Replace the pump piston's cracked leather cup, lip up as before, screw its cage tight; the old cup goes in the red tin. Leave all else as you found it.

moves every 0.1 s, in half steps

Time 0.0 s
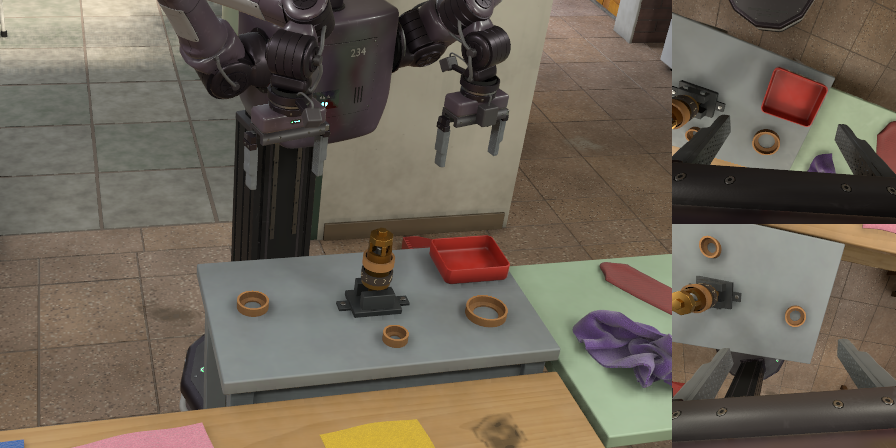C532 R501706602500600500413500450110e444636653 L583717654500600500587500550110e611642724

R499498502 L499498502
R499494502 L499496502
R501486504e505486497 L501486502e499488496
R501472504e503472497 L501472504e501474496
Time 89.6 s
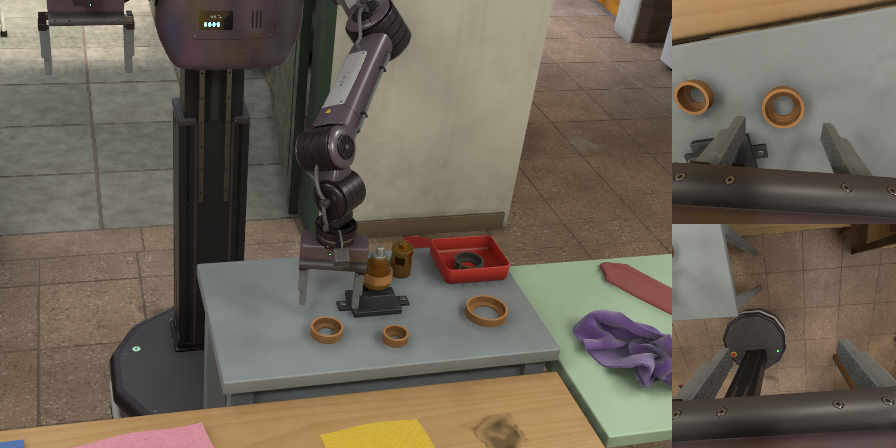C532 R422668611500600500403500474110e380599675 L524761591500600500400500500078e537661661

L502552501500502500500
L502536504
L501520506
hold
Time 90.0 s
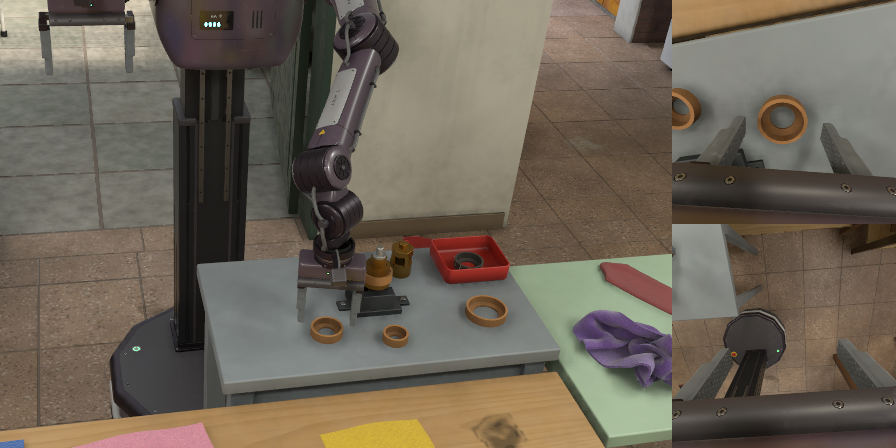C532 R423668611500600500403500474110e380599675 L524768591500600500400500501078e532668661

L504500505
L504498505
hold
L501506506
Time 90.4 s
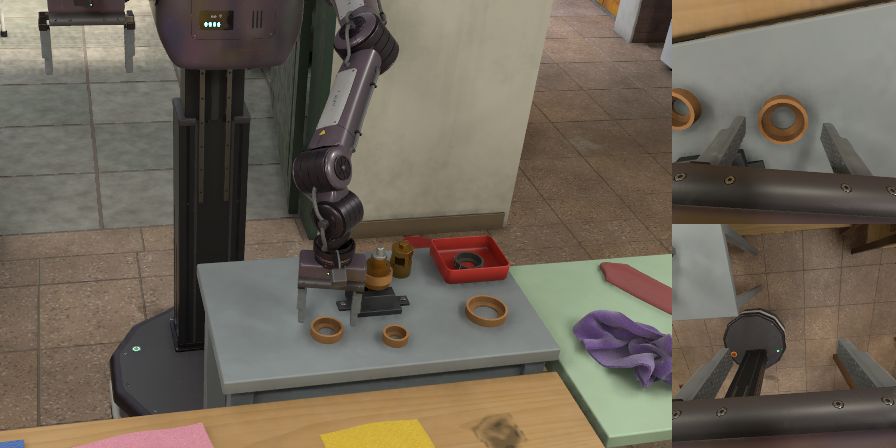C532 R423668611500600500403500474110e380599675 L524768591500600500400500501078e532668661

L502522504
L502528504500500500485
L502524507
L502514507
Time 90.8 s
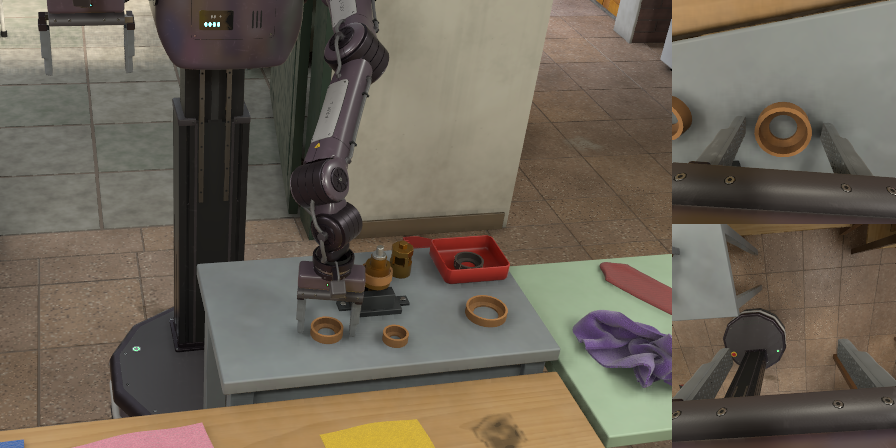C532 R422668611500600500403500474110e380599675 L524774591500600500400500501078e529673661

L502506507
hold
hold
L501496506500500500488
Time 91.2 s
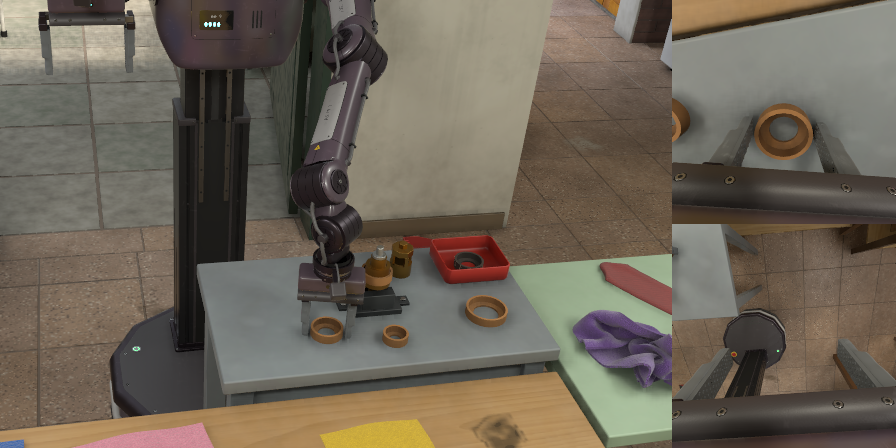C532 R423668611500600500403500474110e380599675 L524775591500600500400500501057e528674661

hold
hold
L501498508
hold
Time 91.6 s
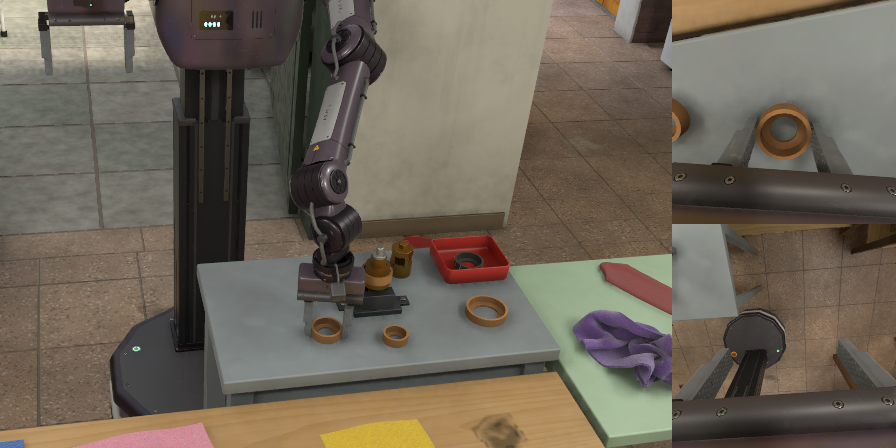C532 R422668611500600500403500474110e380599675 L524774591500600500400500501054e528674661

L502498507499500502497
hold
hold
hold
hold
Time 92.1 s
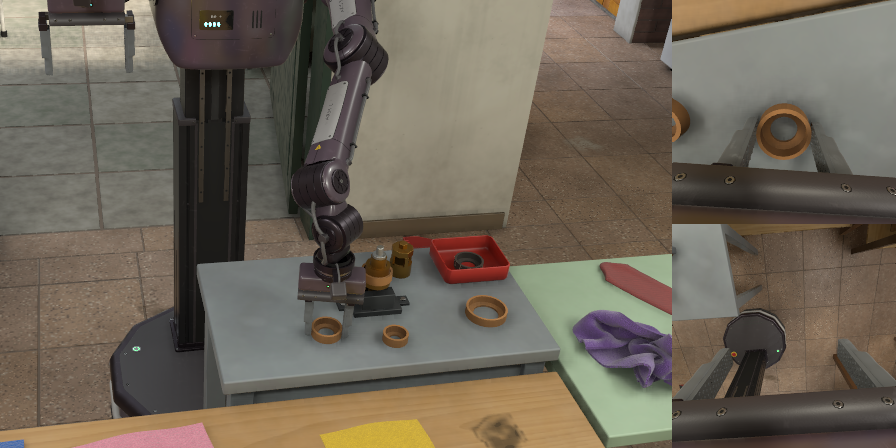C532 R423668611500600500403500474110e380599675 L524774591500600500400500501053e528674661

L503498510
hold
hold
hold
hold
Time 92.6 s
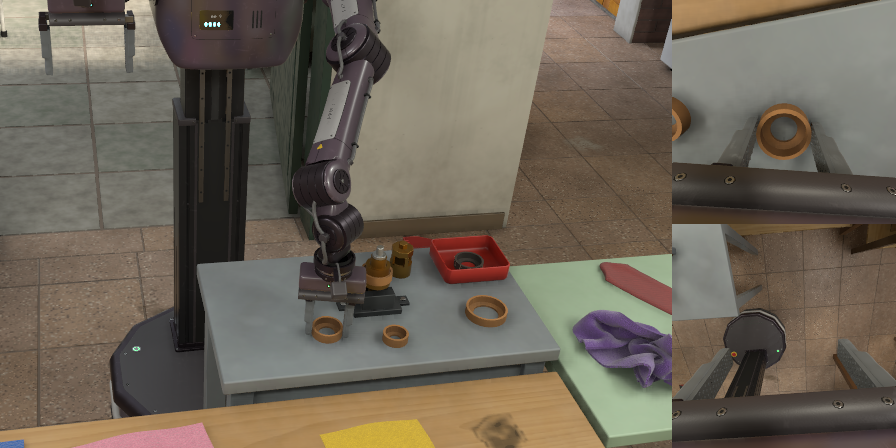C532 R423668611500600500403500474110e380599675 L524774591500600500400500501053e529673661

L501474508
L501448508
L505420506498498499500
L506406512500496500500
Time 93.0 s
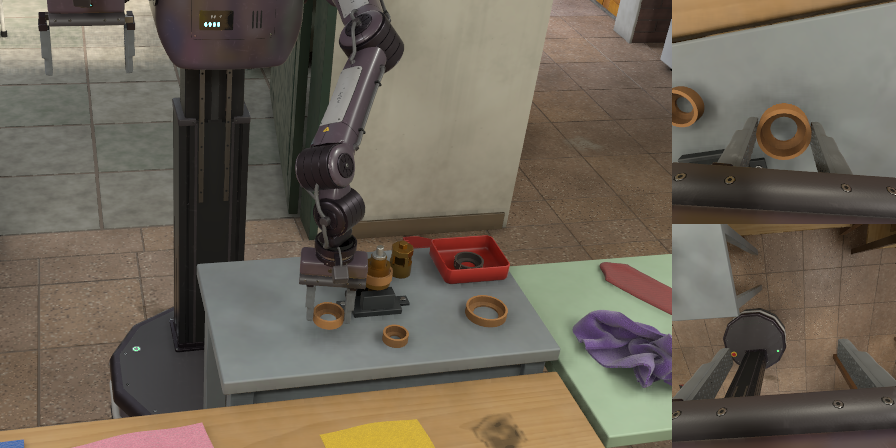C532 R423668611500600500403500474110e380599675 L524767592500600500400500500053e536665661

L518402526500490500500
L534408542502484501500
L550424557502480501500
L561442570500480500500
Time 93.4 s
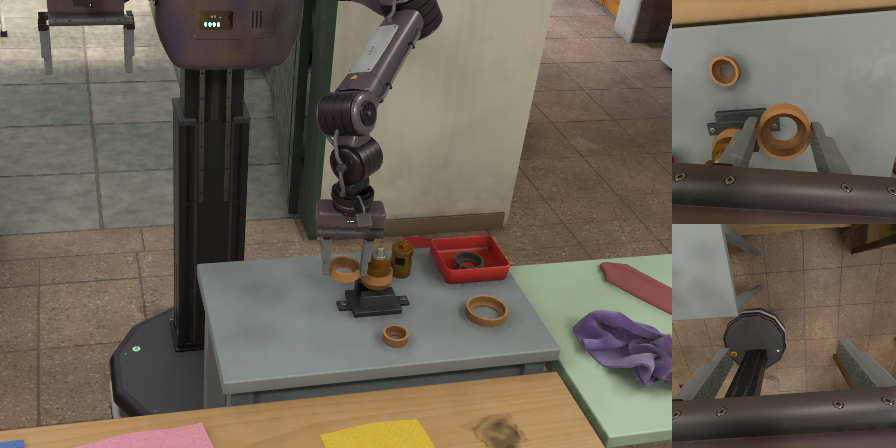C532 R422668611500600500403500474110e380599675 L531745599500600499401500489053e553650667

L564458572500480500500
L557474567502482501500
L542500554502488501500
L530522537503492500500
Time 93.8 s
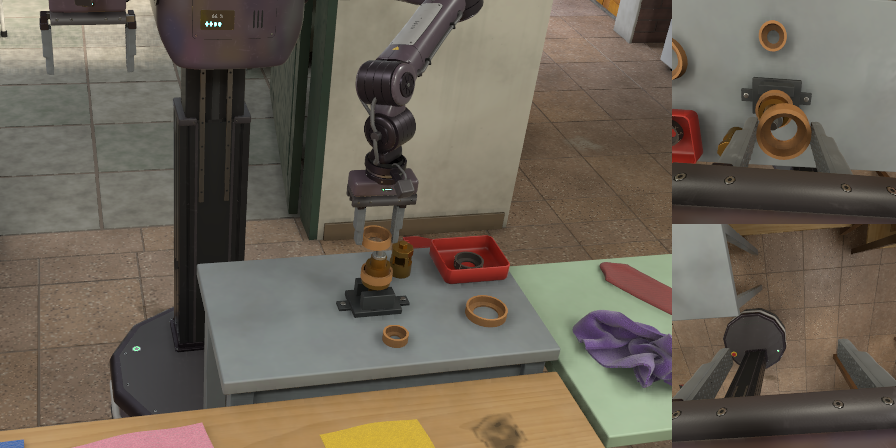C532 R423668611500600500403500474110e380599674 L543739613500600499403500477053e570646679

L516532519
L505528506
L499514502
hold
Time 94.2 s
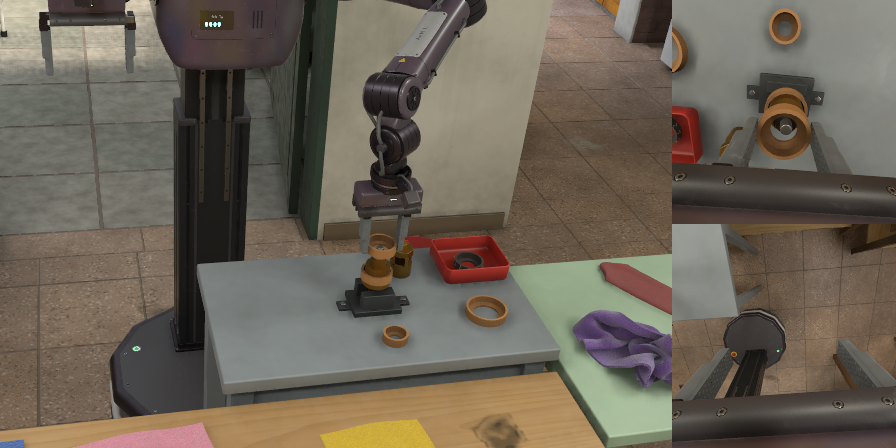C532 R423668611500600500403500474110e380599674 L545745615500600500403500475053e571649680

hold
hold
hold
hold
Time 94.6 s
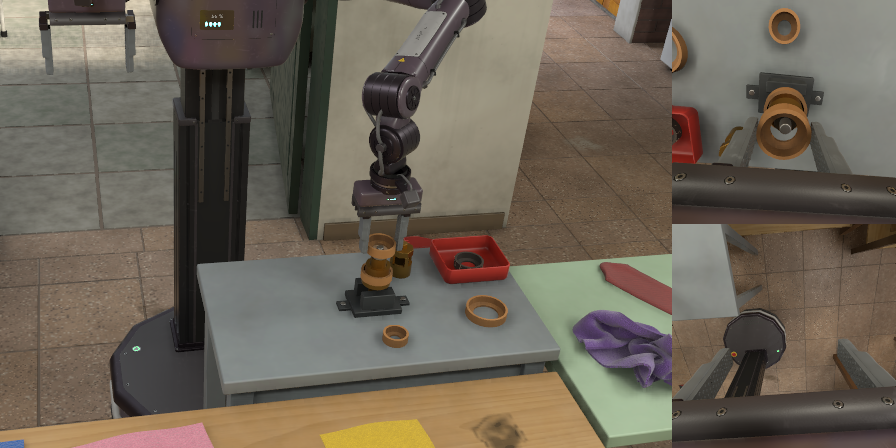C532 R423668611500600500403500474110e380599675 L545745615500600500403500475053e571649680

L500500500
L498500499
hold
hold
hold
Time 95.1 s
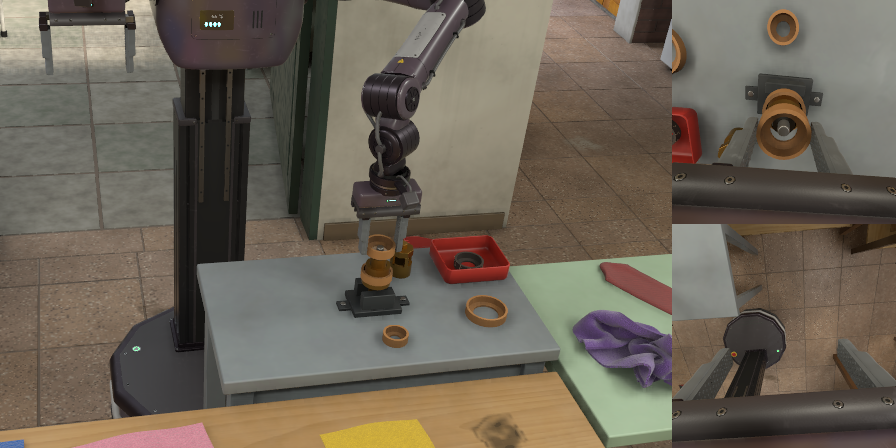C532 R423668611500600500403500474110e380599674 L545745615500600500403500475053e571649679

L502504501
L500512500
L500512500
L502508501
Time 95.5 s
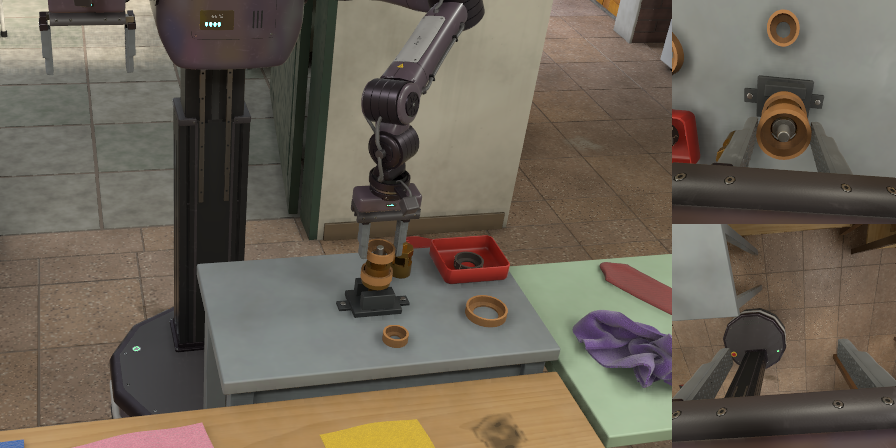C532 R423668611500600500403500474110e380599674 L545747614500600500403500475053e570650679

L500504503
L498502503
L499502504
L502504504
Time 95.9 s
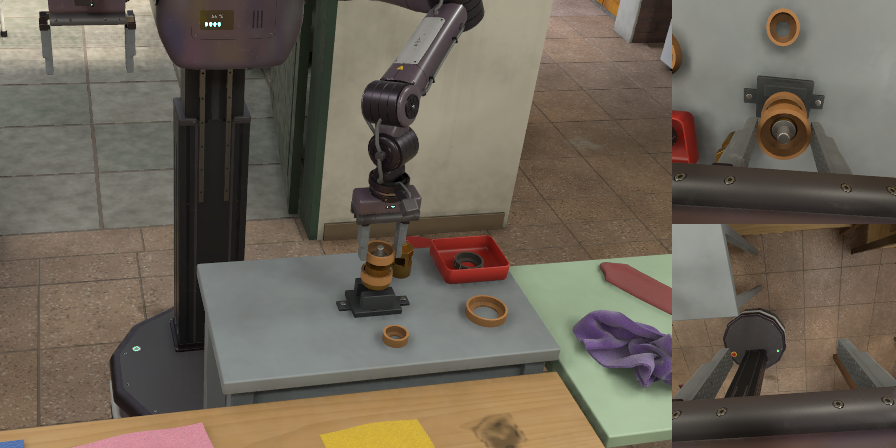C532 R423668611500600500403500474110e380599674 L545748615500600500403500475053e570651679

L503504502
L500502503
hold
hold
L499506502
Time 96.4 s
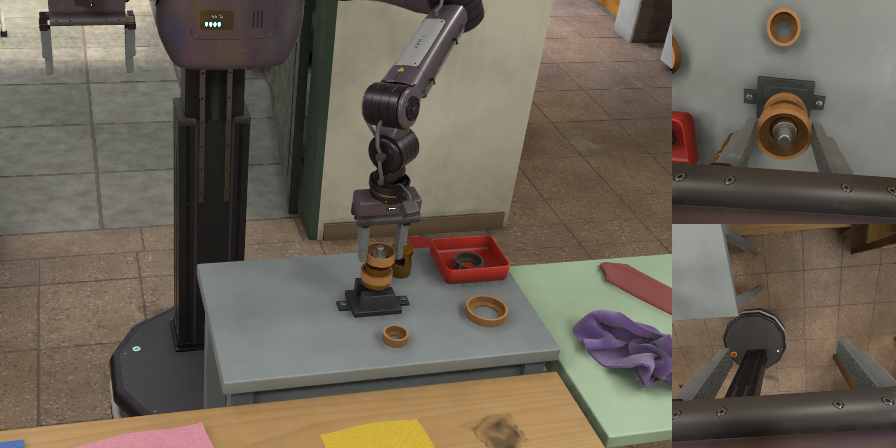C532 R423668611500600500403500474110e380599674 L545749615500600500403500475055e570651679

L499514502
L500514503498500499504
L500508503
hold
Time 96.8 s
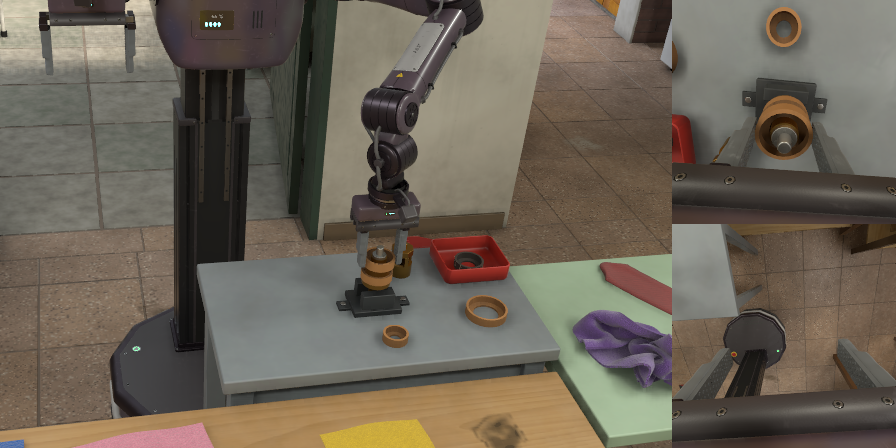C532 R423668611500600500403500474110e380599674 L545752614501600500403501475056e570653678

hold
hold
L499500502
hold
hold
L500500503500500500517
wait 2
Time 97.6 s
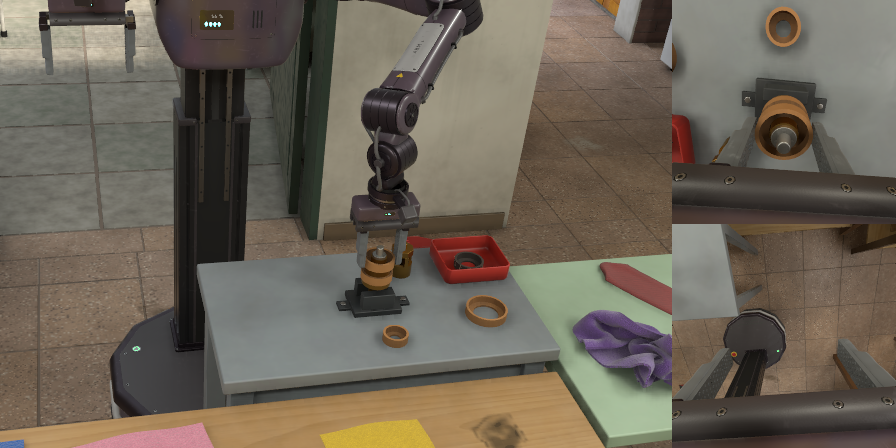C532 R423668611500600500403500474110e380599674 L545752614500600500403500475056e570653678

hold
hold
hold
L499496502
L499478502
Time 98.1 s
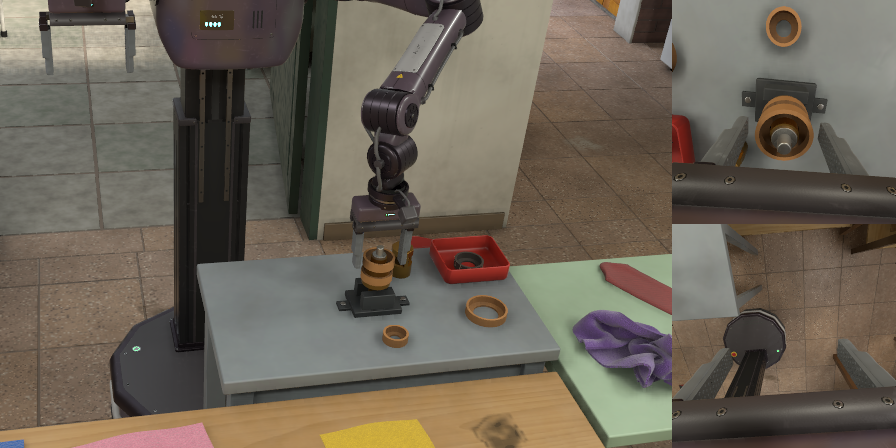C532 R423668611500600500403500474110e380599674 L545752614501600500403500475073e570653678

L499458504499498502492
L503444510500490500500
L509440519500480500500
L519456541500464500500e526474532
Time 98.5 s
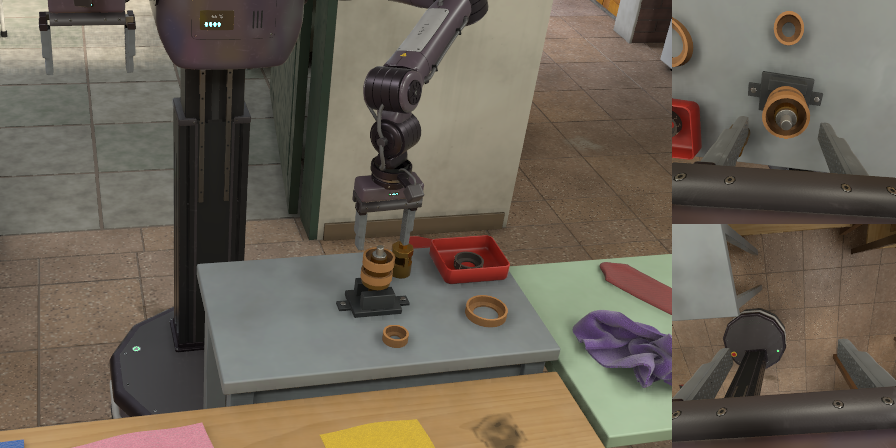C532 R423668611500600500403500474110e380599675 L546741616500600499406500467073e573648682

L531482565500448500500e538480546
L536506579500432500500e549502558
L538522583500422503500e549524561
L536536576500424503500e543530559
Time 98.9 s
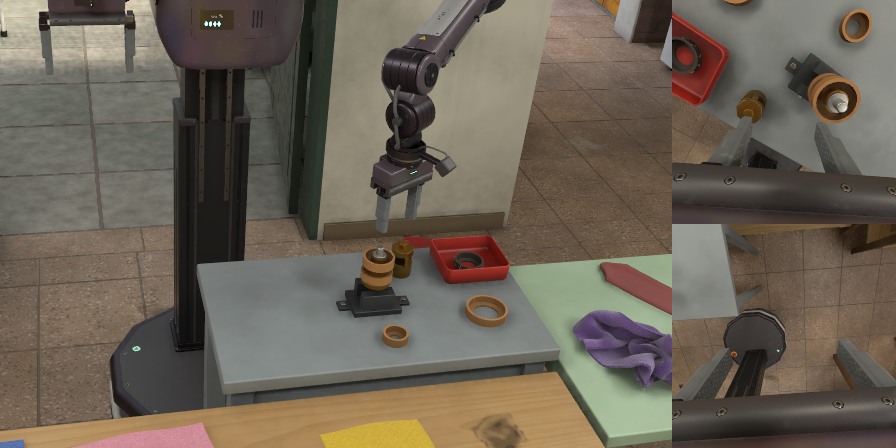C532 R423668611500600500403500474110e380599674 L553741632500600499433499426065e584648695

L530546564500432500500e530532544
L520550544501448498500e517528525
L511546526500464500500e507522510
L503536512500478500500
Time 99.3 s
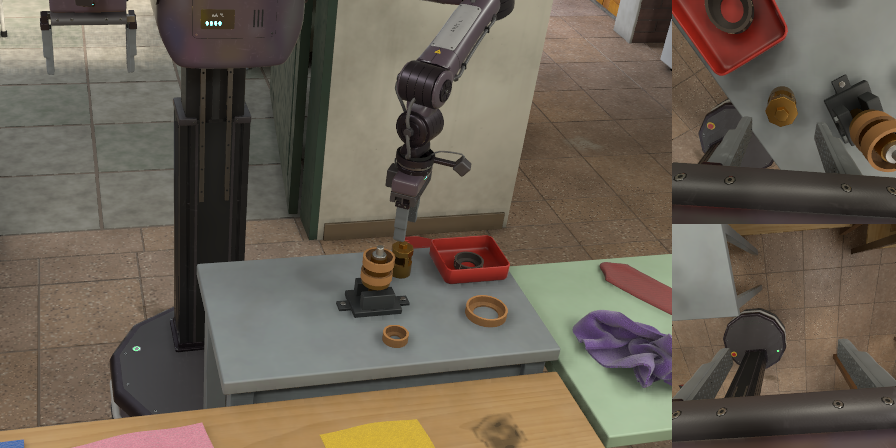C532 R423668611500600500403500474110e380599674 L558752642500600499468499405065e589654703

L501524506500488500500
L500512503
hold
L498498503500500500500
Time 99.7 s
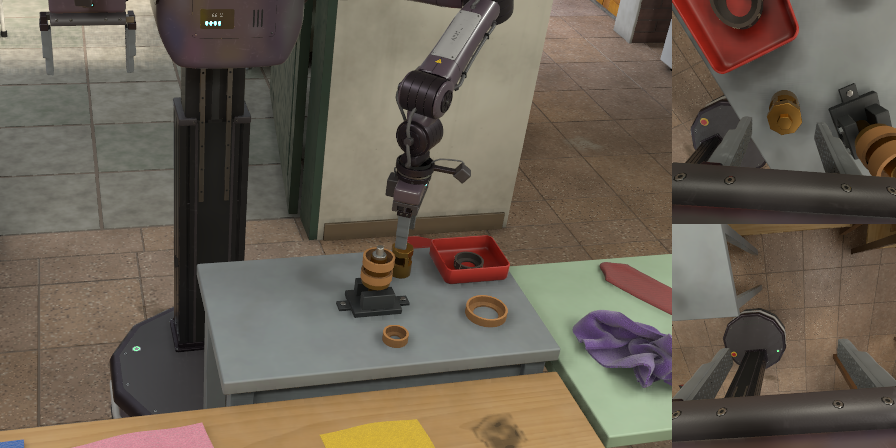C532 R423668611500600500403500474110e380599674 L559755642500600500474500404065e589655703

hold
L497502500
L497516500
L499532502
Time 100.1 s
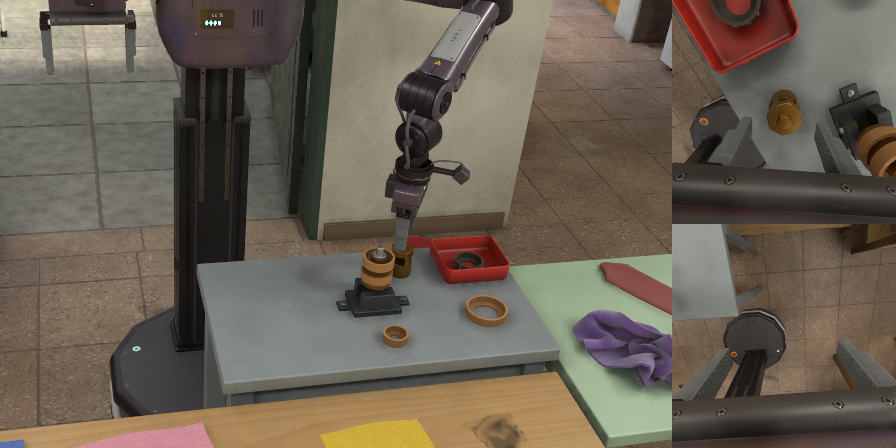C532 R423668611500600500403500474110e380599674 L558756642500600500474500404065e589656702

L502542501
L500542503500500500485
L499534502
L499524502
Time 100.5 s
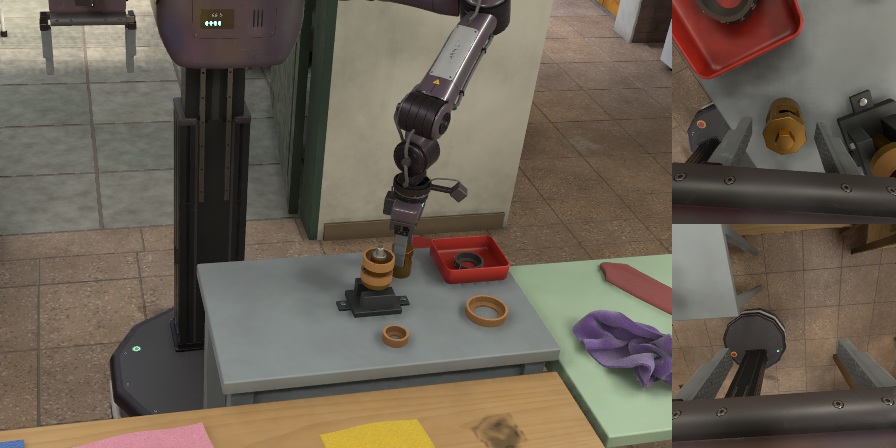C532 R423668611500600500403500474110e380599674 L559765642500600500474500404065e588660700

hold
L499500502
L499498502500500500484
hold
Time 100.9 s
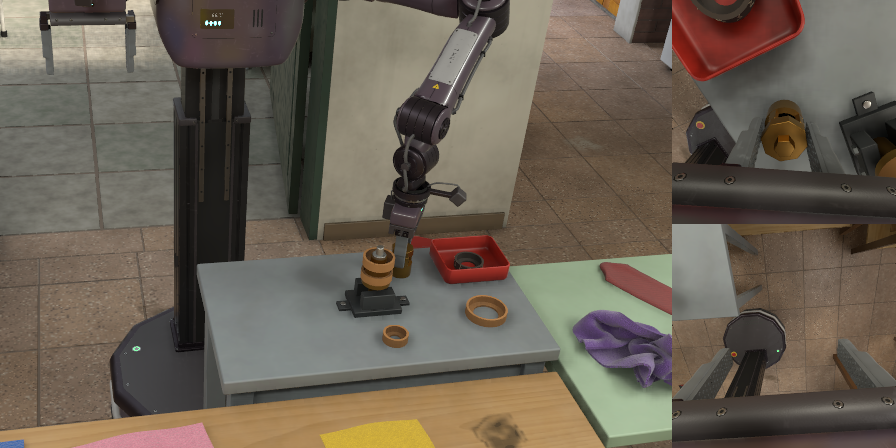C532 R423668611500600500403500474110e380599674 L559767642500600500474500404042e588661700

hold
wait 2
L499500502498500499490
hold
hold
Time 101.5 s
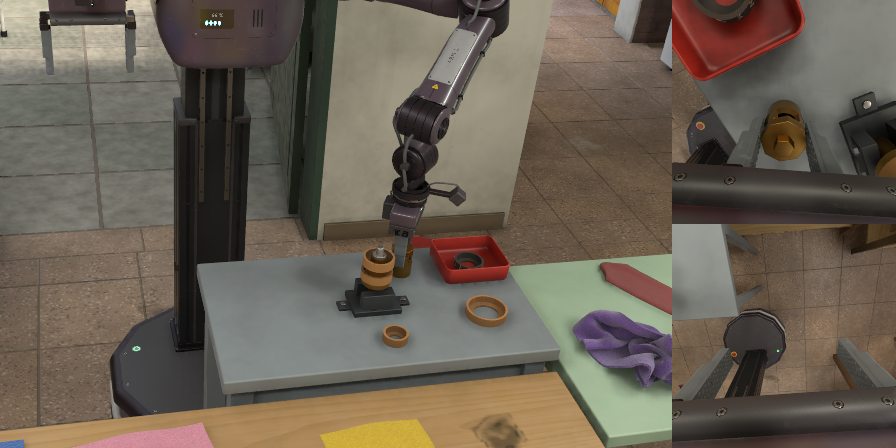C532 R423668611500600500403500474110e380599674 L559767642500600500474500404042e588661700

hold
L499478502
L499454502500498500500
L500440500500488500500
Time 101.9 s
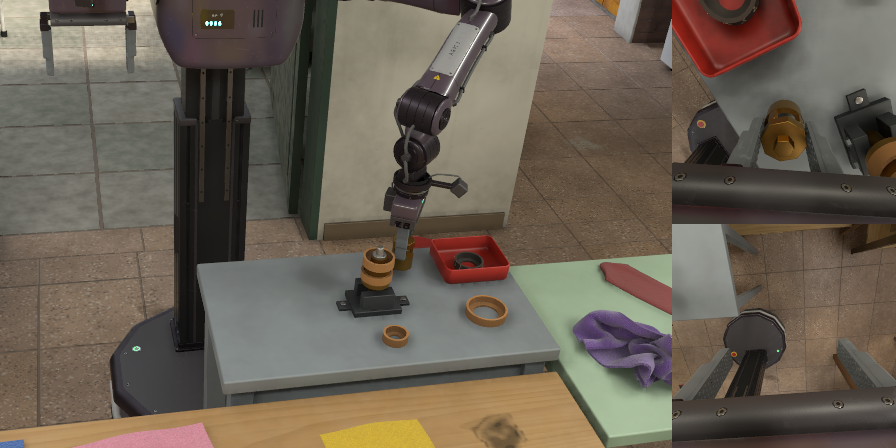C532 R423668611500600500403500474110e380599674 L559761642500600500476500403042e588659701

L497438500500474500500e502478507
L493438492500452500500e500478500
L492442487500432500500e494484491
L487448480500418500500e490478483
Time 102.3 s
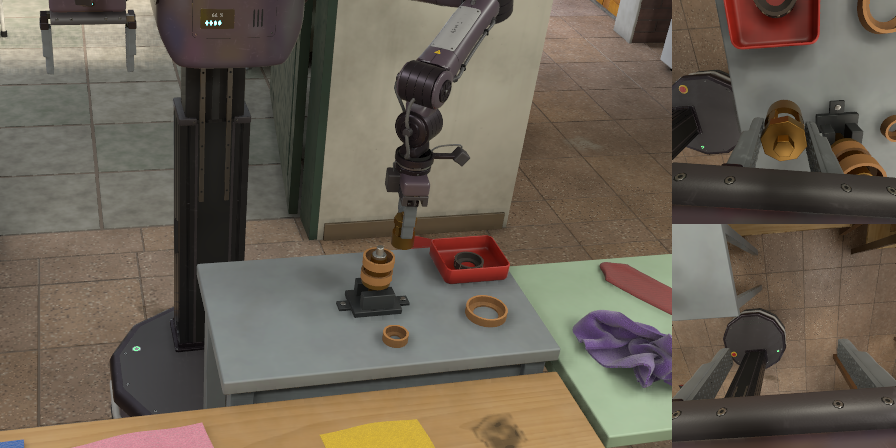C532 R423668611500600500403500474110e380599674 L558749640500600500517500402042e589655702

L486454475500410500500e483474473
L483456470500402500500e480466470
L481458466500396500500e473466463
L479462462500392500500e468466459
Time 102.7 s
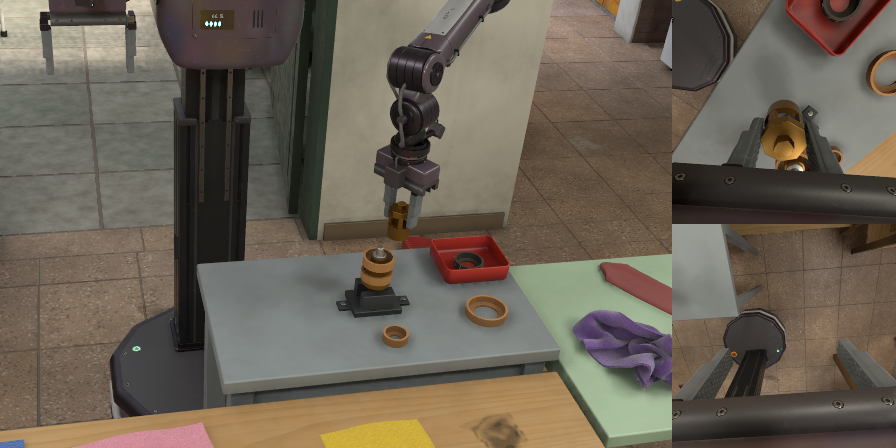C532 R423668611500600500403500474110e380599674 L554740632500600500581500441042e585648697

L479466462500392500500e470474463
L477468461499396502500e467480461
L478470459499398502500e467482463
L479474457500404500500e465494459
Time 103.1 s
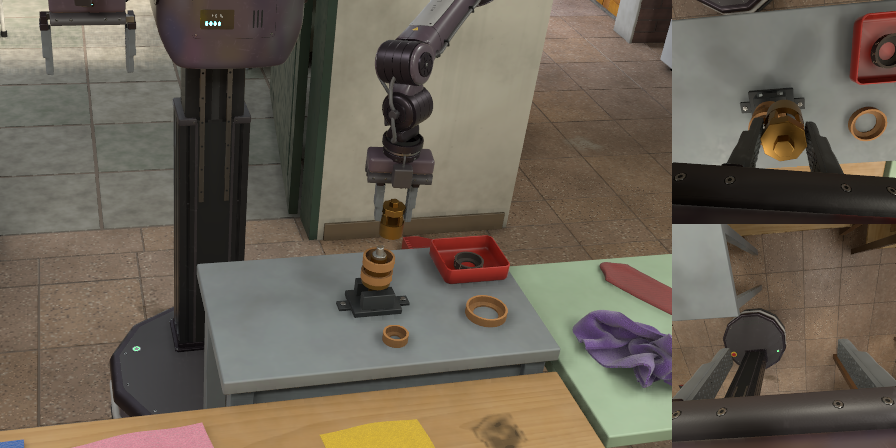C532 R423668611500600500403500474110e380599674 L549733623500600500599500517042e578642689

L476482458500414500500e464496461
L479500465498428499500e464502461
L486516472498444499500e473510470
L492524487499466502500
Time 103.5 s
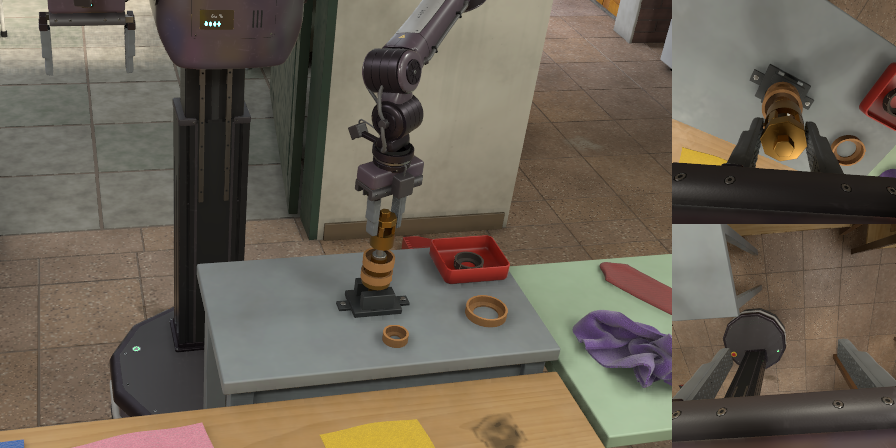C532 R423668611500600500403500474110e380599674 L545734615500600500580500560042e572643682

L498522499499486502500
L499512504
hold
hold
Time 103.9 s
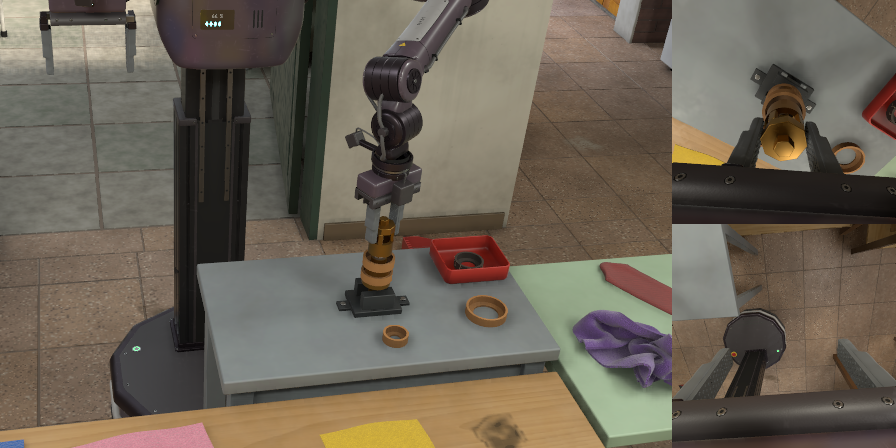C532 R423668611500600500403500474110e380599675 L545738615500600500576501565042e572645681

hold
hold
hold
L500504503
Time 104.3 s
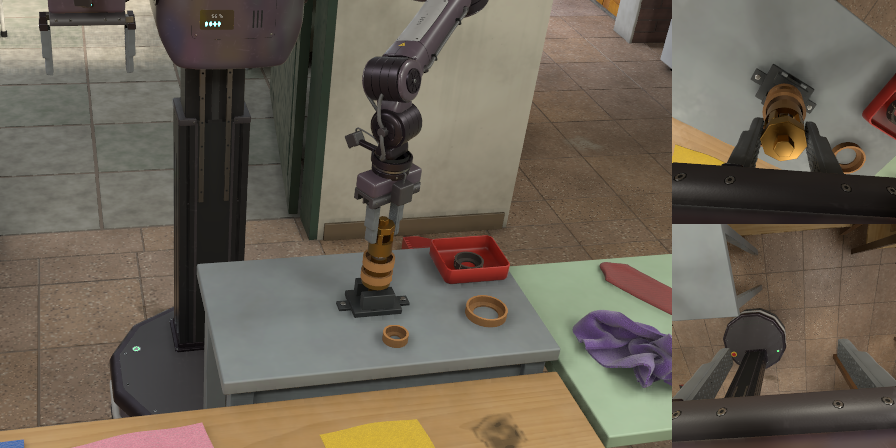C532 R423668611500600500403500474110e380599674 L545738615500600500576501565042e572645681

L500510503
L499510504
L499506504
L499502504
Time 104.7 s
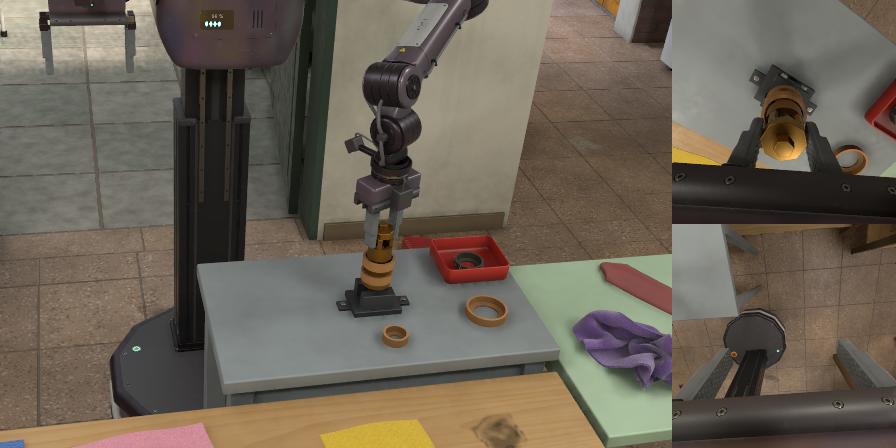C532 R423668611500600500403500474110e380599674 L545740615500600500576501565042e572646681

L500500503
hold
L502498501
L499498502
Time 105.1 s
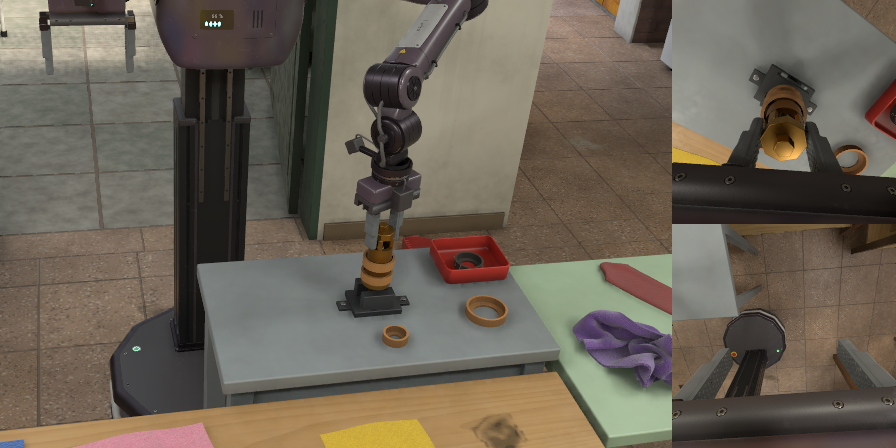C532 R423668611500600500403500474110e380599674 L545741615500600500576501565042e572646681

L496500502
L498500503
L500500503
L502500504
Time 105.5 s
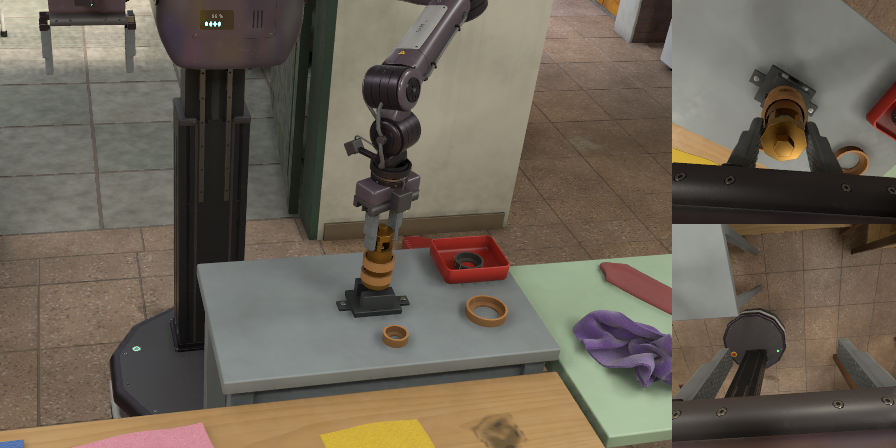C532 R423668611500600500403500474110e380599674 L545741615500600500576501565042e571647680

hold
hold
L500498503501546498500
L500498503501592498500e484482491
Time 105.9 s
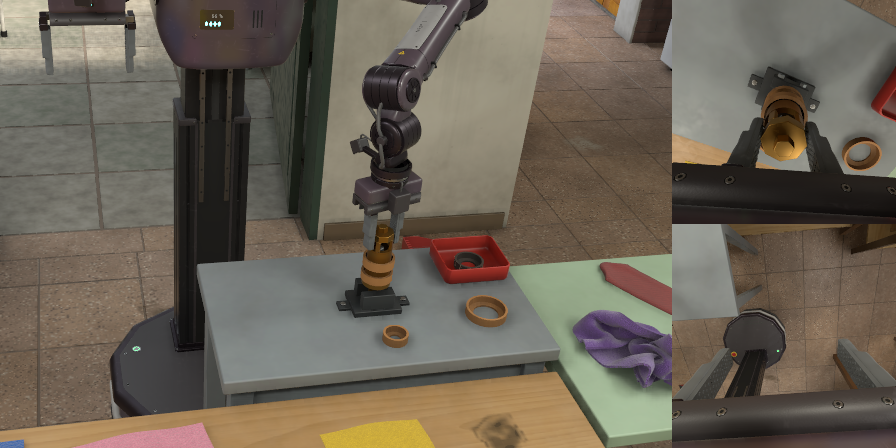C532 R423668611500600500403500474110e380599674 L545742615499600500590501544042e571646680

L500498503501606498500
L500498503500608497500e482474491
L500498503498610499500e489486494
L500498503500608497500
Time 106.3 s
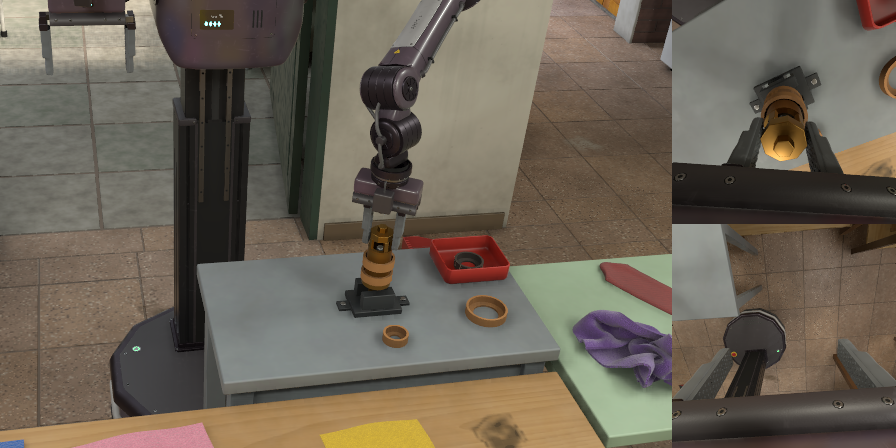C532 R423668611500600500403500474110e380599674 L545742615499600500593501463042e569642680

L500498503500608497500e493504492
L500498503500608497500
L500498503498608499500e495504494
L500498503498608499500
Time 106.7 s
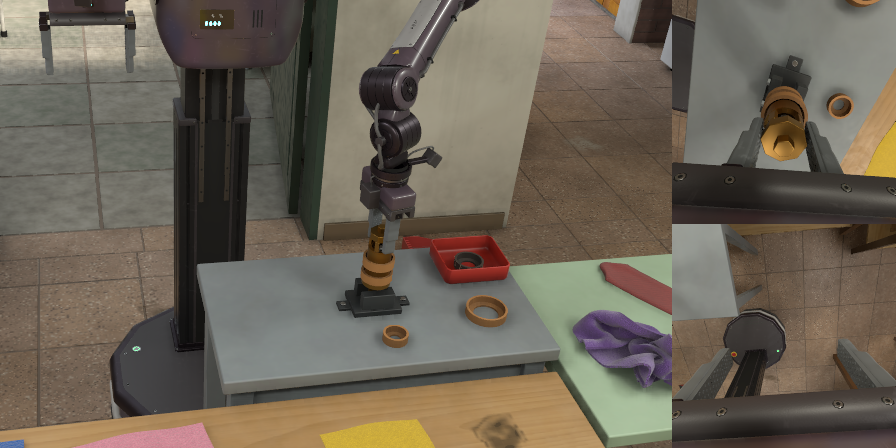C532 R423668611500600500403500474110e380599674 L545742615500600501536501407042e569641679

L499498502498608499500e494500495
L499498502498610499500e498508496
L499498502498610499500
L499498502498608499500e497500498
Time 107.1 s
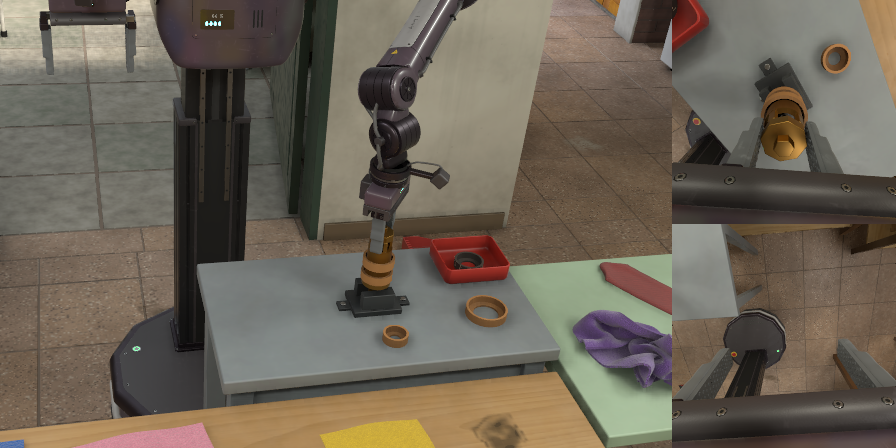C532 R423668611500600500403500474110e380599674 L545742615501600500454501411042e568641679

L499498502500608500500e501510498
L499498502499608502500
L500498503500608500500e497500498
L500498503500608500500
